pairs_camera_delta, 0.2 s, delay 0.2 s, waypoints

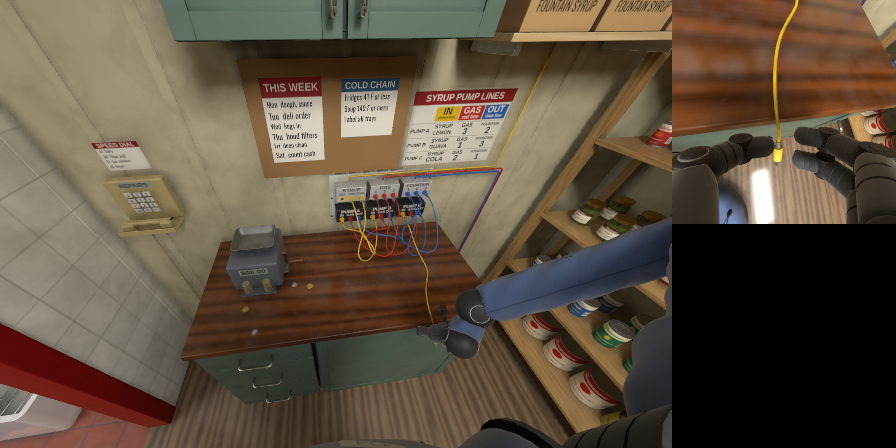R 370 381 810, 21 32 92, 98 -7 -19, 21, tips 0 -23 158, 15 21 160, -15 21 160. Base. Camera 1736, -1 -76 -65

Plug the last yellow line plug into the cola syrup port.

position x=-2 y=+7 z=+8 rotation rx=+0.0 ry=-0.3 rz=+1.5 thumb thumb_x=+0 thumb_y=+0 thumb_z=+0 index index_x=+0 index_y=+0 index_z=+0 middle middle_x=+0 middle_y=+0 middle_z=+0 | base forward=+0 left=+0 turn_left=+0.0
